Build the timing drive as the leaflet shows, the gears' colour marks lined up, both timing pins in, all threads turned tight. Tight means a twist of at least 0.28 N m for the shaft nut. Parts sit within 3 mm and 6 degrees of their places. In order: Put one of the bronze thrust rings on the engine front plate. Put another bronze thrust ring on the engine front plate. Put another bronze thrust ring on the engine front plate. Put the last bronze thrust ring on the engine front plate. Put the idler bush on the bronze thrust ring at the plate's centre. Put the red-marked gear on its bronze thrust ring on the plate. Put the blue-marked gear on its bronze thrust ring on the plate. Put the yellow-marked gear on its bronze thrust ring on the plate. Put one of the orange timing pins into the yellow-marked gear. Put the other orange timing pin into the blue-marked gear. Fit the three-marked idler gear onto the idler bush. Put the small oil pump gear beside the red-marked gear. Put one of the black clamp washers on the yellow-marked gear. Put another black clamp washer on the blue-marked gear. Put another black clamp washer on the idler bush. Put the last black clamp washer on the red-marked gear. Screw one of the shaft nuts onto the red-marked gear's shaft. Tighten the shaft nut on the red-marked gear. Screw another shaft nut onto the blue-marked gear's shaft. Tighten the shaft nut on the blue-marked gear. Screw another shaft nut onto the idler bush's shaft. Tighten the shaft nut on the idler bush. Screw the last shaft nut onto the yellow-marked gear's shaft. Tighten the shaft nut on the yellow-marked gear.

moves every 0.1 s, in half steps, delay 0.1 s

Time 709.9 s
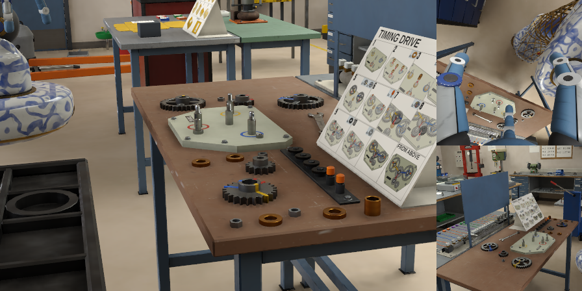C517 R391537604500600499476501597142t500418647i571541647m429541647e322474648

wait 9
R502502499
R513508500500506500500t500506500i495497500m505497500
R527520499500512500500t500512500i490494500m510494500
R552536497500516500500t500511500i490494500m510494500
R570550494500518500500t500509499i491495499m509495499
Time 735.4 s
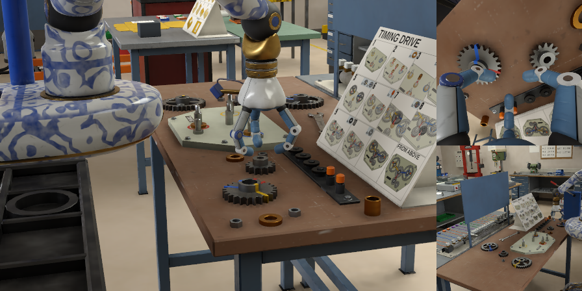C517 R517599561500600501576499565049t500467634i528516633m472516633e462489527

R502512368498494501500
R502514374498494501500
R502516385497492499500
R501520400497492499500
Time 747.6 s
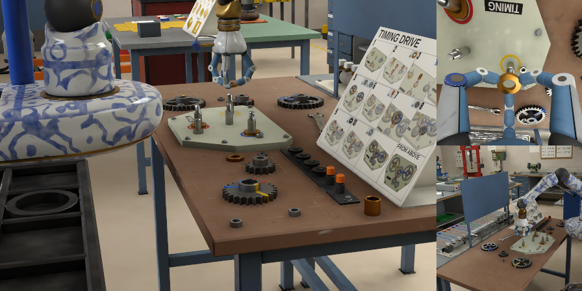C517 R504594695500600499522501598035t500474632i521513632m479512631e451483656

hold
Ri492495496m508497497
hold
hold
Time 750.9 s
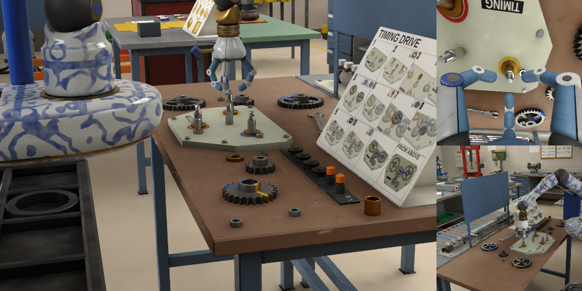C517 R503596695500600501519499598047t500468633i527516633m473516633e452484656

R504488342498490501500e510430433
R503498327500490500500e520434425
R501500351498488501500e521450433
R500500368496488501500e524462441
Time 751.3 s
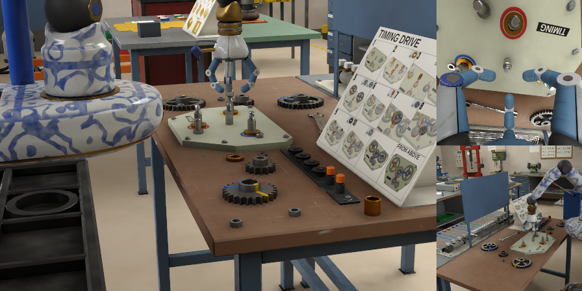C517 R504593666501600501513499599050t500467634i529516634m472516634e453471644

R503502370498488501500e526470440
R502508368498488501500e530476441
R502516372498488501500e537484442
R504530378498488501500e549496447
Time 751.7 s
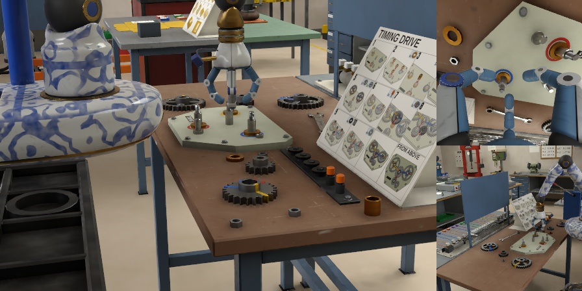C517 R504594639500600501503499600050t500467634i529516634m472516634e459464631

R502544387498488501500
R501548400498488501500
R500544415498488501500
R500536434500490500500
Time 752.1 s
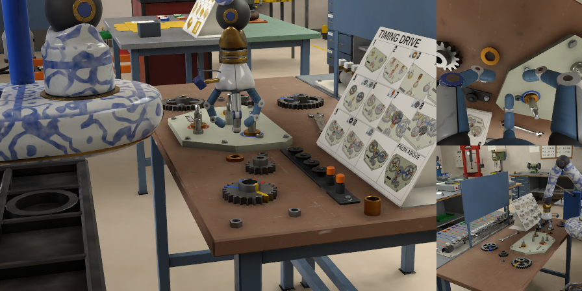C517 R505602616500600500494500600050t500467634i529516634m472516634e471464619

R501532449499490498500
R501522466499492498500
R499514479500494500500
hold
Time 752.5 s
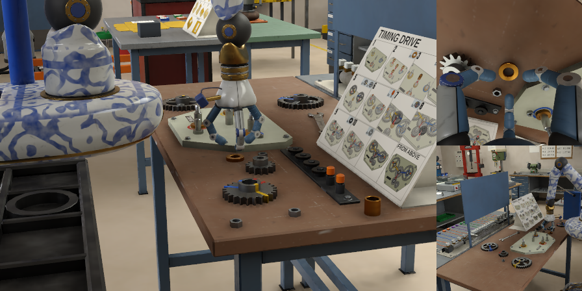C517 R505608607500600500488500599050t500467634i529516634m472516634e479468609

R501502497
hold
hold
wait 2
R497510499
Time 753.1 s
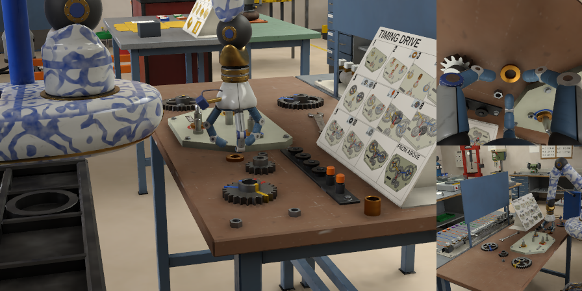C517 R505609606500600500487500599050t500467634i529516634m472516634e481468608

R496522499498500501500
R496530499
R496530501t500503499i498499499m502499499
R498524501t500506499i496498499m504498499
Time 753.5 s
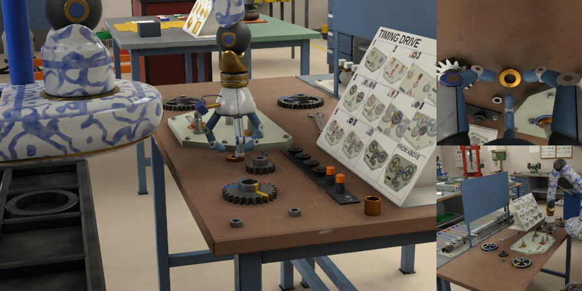C517 R504613606500600500487500599050t500467634i529516634m472516634e484471608

R500516500t500505499i496498499m504498499
Ri496498500m505497500
Ri496498500
Rt500506500m504498500
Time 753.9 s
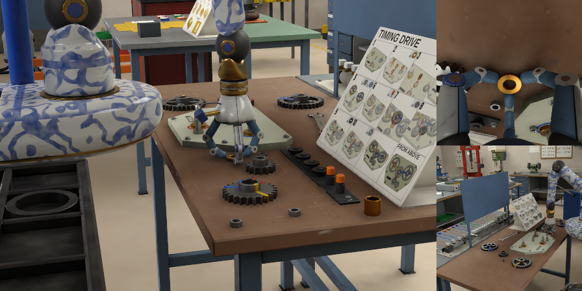C517 R504616606500600500487500599040t500472632i525514632m476514632e486474607

Rt500505500i501500500m500500501
Rt500501500i499499500m501499500
Rt500502498i494496497m505496497
Rt500504497i491494495m509494495
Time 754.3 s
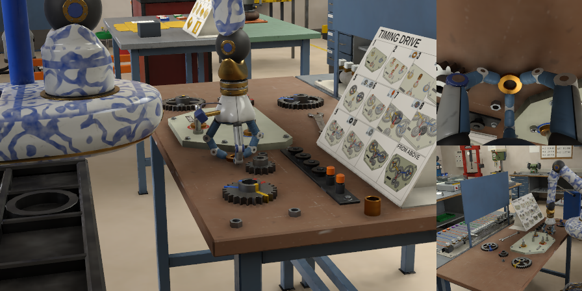C517 R504616606500600500487500599037t500474632i524514632m478513632e486474607

Rt500505497i491495495
R500500500i492496497
R498486501i492496497
R499468504
R498448524
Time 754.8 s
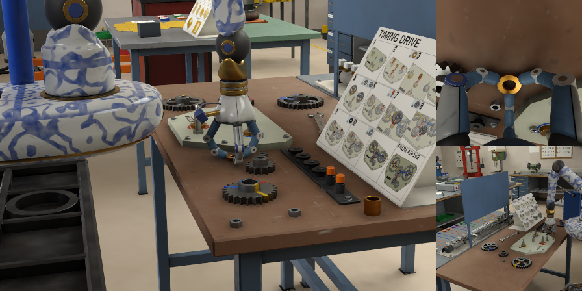C517 R504616606500600500487500599035t500474632i522513632m479512631e486473607

R498436549
R497434582e421464570
R497438607e417474578
R496446620e423484572
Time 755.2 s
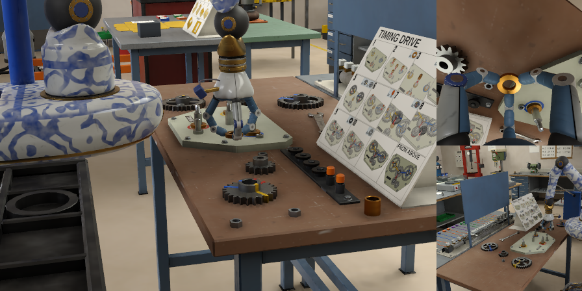C517 R504603616500600500487500599035t500474632i522513632m479512631e473465617

R495452625e434492559
R496462627e447502555
R497474624e459510553
R497488611e474518547
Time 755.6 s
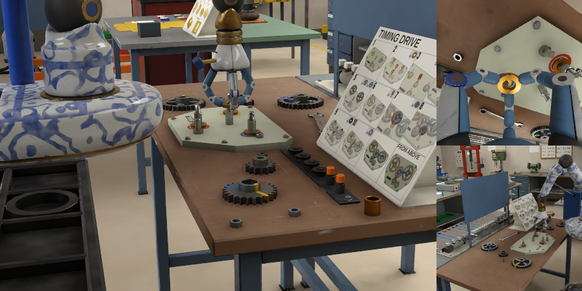C517 R503593641500600499487501599035t500474632i522513632m479512631e458463630

R496500597e486522543
R498514577e494526538
R499524558e501528534
R500522536
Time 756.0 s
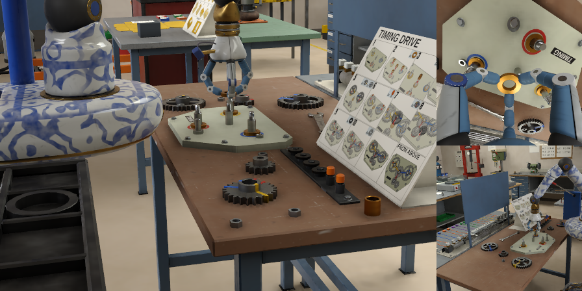C517 R502593662500600499487501599035t500474632i522513632m479512631e454468640

R499512522
R499506509
Ri492496496m508496497
R500500500
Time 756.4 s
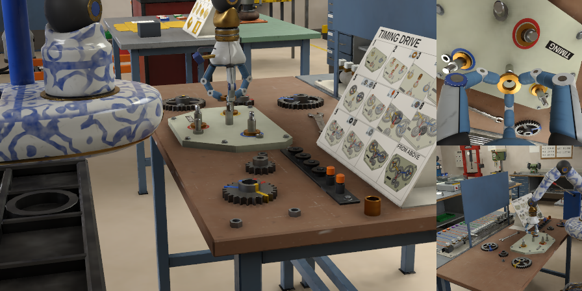C517 R502596668500600499487501599035t500474632i522513632m479512631e455471644

hold
hold
R502504499
R503512501502500499500
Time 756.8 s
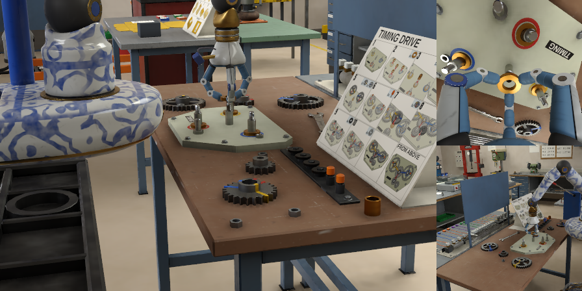C517 R502596668500600499487500599035t500474632i522513632m479512632e455471644

R503520501
R500526500
R499532498
R500536500
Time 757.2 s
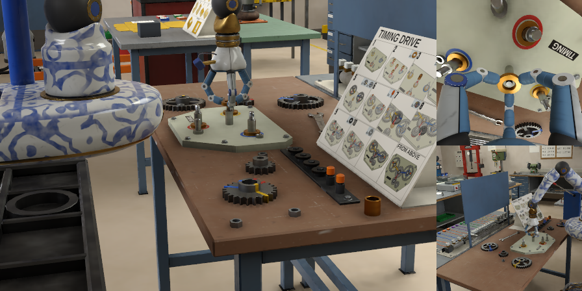C517 R502600668500600500487500599035t500474632i522513632m479512632e457474645

R500538500
R500538500
R500532500
R500524500
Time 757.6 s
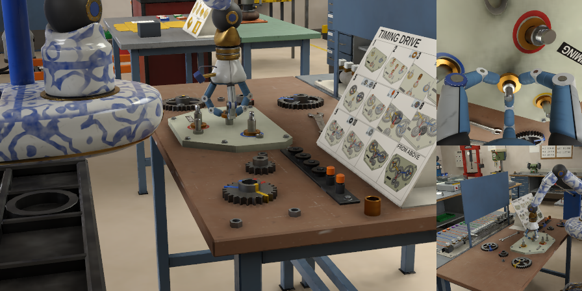C517 R502608668500600500487500599035t500474632i522513632m479512632e461478647

R500516500
R502510499
R500506500
hold
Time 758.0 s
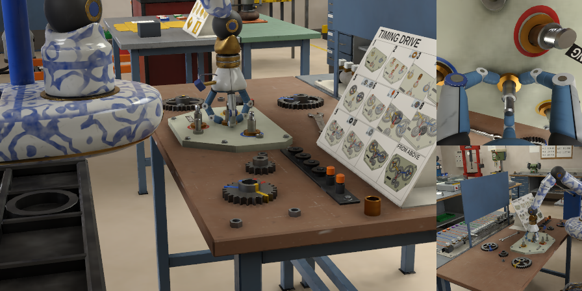C517 R502612668500600500487500599035t500474632i522513632m479512632e463481648

hold
R500500500
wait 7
Rt500504499i494497497m506497497
Rt500501499i498499499m502499499
R501500497t500499500i501500500m499500500
R501496497t500499500i501501500m499501500
R499484498t500498500i501501500m498501500
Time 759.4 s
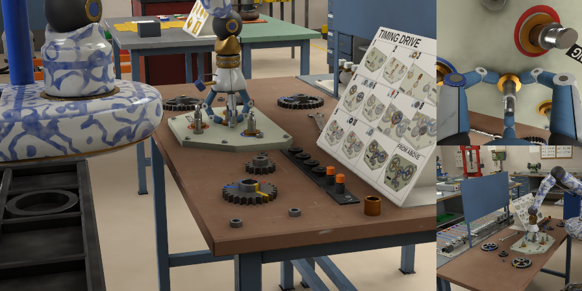C517 R502612668500600500487500599037t500473632i523513632m478513632e463481648

R500468500t500497500i502501500m498501500
R500444500t500497500m497502500
R500424500500504500500t500501500i500500501m500500501
R499424498500508500500
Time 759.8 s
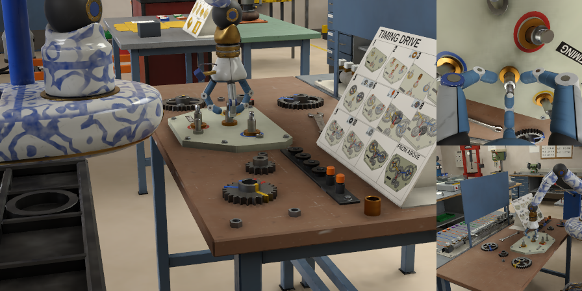C517 R502604668500600501487499599042t500470632i525514632m475514632e460476646

R507438483498512501500t500502500
R533464420498514501500t500500501e506472462
R558488359498516501500t500500501e539478444
R564498346500518500500e551486440
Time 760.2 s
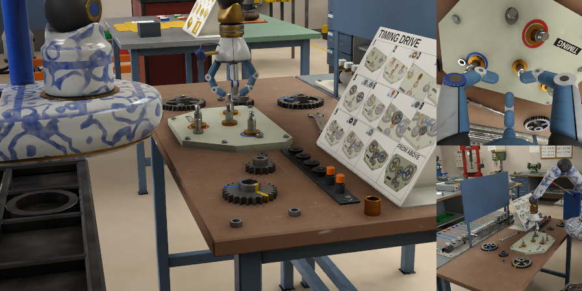C517 R506593657500600500496500600040t500472632i524514633m476514633e456468639

R555500366500520500500m499500500e547492447
R547502382498520501500e543500455
R548504383498520501500e544504457
R549506381500522500500e544508457
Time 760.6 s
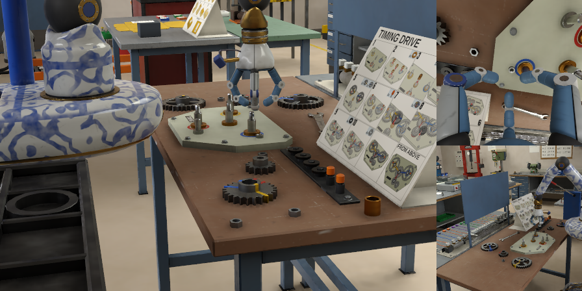C517 R518593629500600500510500599040t500472633i524514633m476514633e467466627

R548506383500524500500
R548506383497524499500
R548506383497524499500
R548506383499524498500
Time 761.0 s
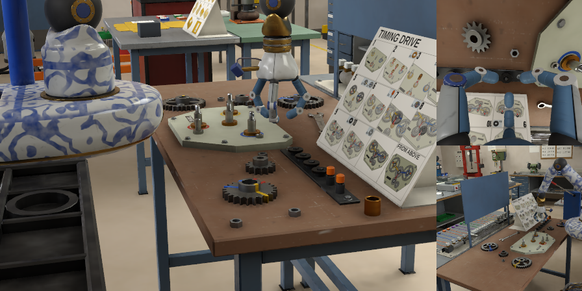C517 R529594604500600500527500596040t500472633i524514633m475514633e477469617

R548504383500524500500
R548506383500524500500e545532454
R547506382499524498500e545536454
R548506383499524498500
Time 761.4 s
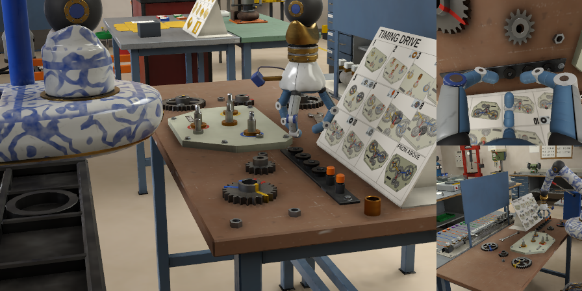C517 R539596579500600501544500590040t500472633i524514633m475514633e487474606

R548506383497524499500
R548506383497524499500
R548506383499524498500
R547506386499522498500
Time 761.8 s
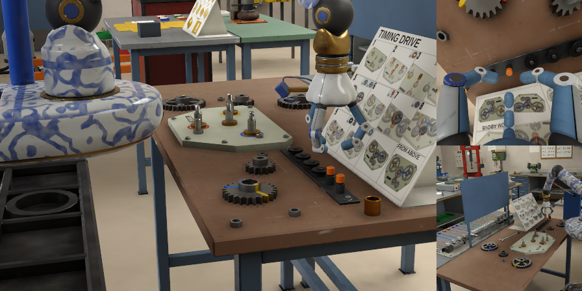C517 R549597555499600500559500581040t500472633i524514633m475514633e496484595

R544506391499520498500e531562436
R540510403499520498500
R535516418499518498500
R526522436499518498500
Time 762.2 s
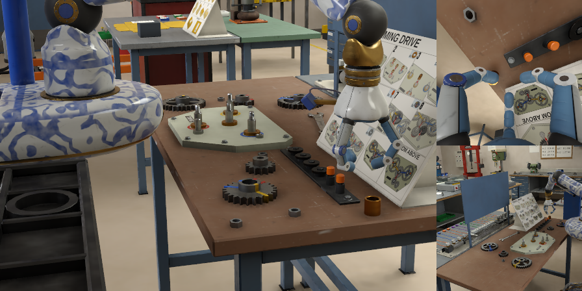C517 R558599533499600500570500571040t500472633i524514633m475514633e502497580

R521524452499516498500
R515520469499514498500
R509512482499512498500
R504506492
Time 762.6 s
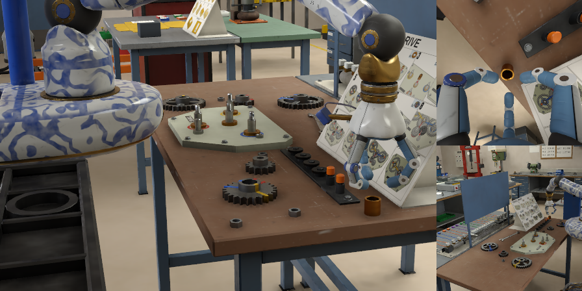C517 R562604524499600501578500563040t500472633i524514633m475514633e505508571

hold
R500500500499500498500
hold
hold
